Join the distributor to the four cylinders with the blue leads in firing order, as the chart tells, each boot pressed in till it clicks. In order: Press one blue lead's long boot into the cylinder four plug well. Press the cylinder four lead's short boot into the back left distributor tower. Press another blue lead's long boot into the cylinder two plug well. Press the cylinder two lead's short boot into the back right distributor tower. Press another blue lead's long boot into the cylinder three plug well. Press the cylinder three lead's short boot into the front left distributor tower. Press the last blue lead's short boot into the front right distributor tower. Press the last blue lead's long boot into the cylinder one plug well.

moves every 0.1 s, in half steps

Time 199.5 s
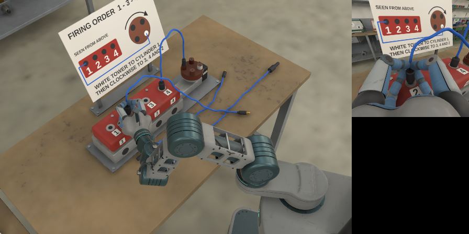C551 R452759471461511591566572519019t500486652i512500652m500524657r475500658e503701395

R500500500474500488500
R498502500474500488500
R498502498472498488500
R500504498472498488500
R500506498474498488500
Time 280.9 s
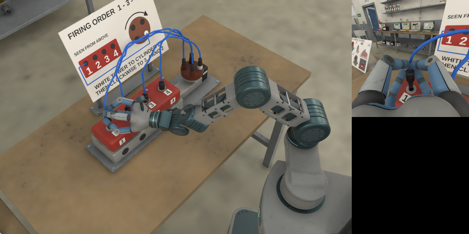C551 R437750455403507523521572566019t500486654i511500653m500524658r474500659e552697434

hold
R498500502498500496500
R496500502496500490500
R496500502496500488500
R498500502498500490500
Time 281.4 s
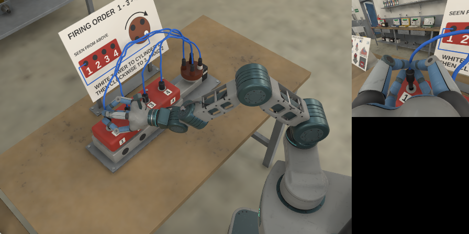C551 R437751456404513523526572564019t500486654i511500653m500524658r474500659e553695434

R500504500
R500506500
R500510500
R500510500
R500508500
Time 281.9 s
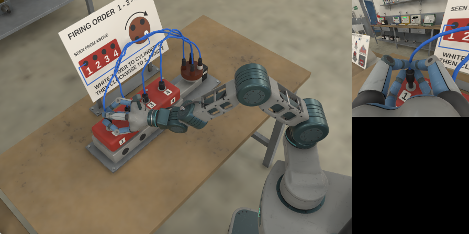C551 R437753456404515523526572564019t500486654i511500653m500524658r474500659e553695435

R500508500
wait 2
R500500500
hold
R500500500
R500502500
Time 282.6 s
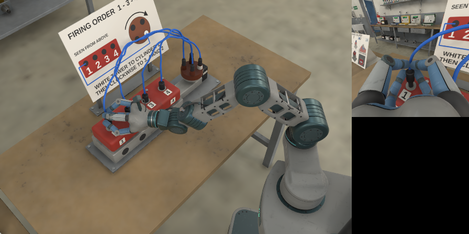C551 R437754456404515523526572564019t500486654i511500653m500524658r474500659e552696435

R500508500
R500514500
R500516500
R500516500
R500516500
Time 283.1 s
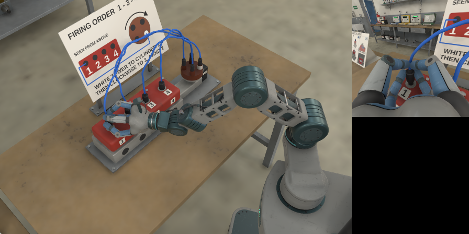C551 R437757456404515523527572564019t500486654i511500653m500524658r474500659e551698435

R500514500498500496500
R500508500496500482500
R500502500494500472500
R498498500492500468500
R498502500492500472500
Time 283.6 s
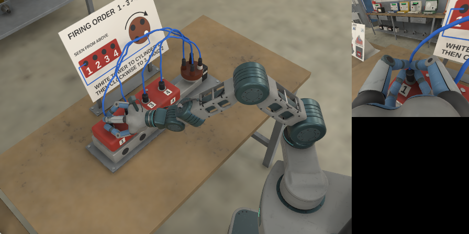C551 R436759456407531522538569561019t500486654i511500653m500524658r474500659e552694435

R500512500496500486500
R502520500500500498500
R502528498
R502536498
R502546500
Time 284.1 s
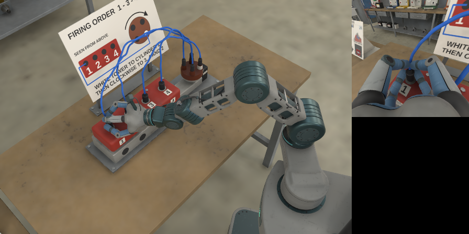C551 R436761456408533522539569561019t500486654i511500653m500524658r474500659e551694436

R500540500
R500540500i474500481
R500536500r541500473
R500524500
R500512500
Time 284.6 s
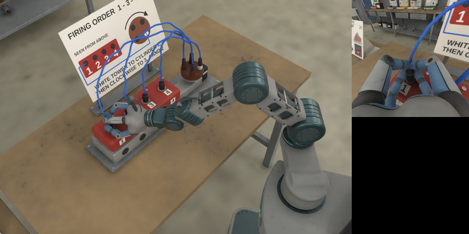C551 R436761456408532522539569561019t500486654i511500653m500524658r474500659e550694436

R500504500m500461474
R500498500
R500496498
R500494498
hold
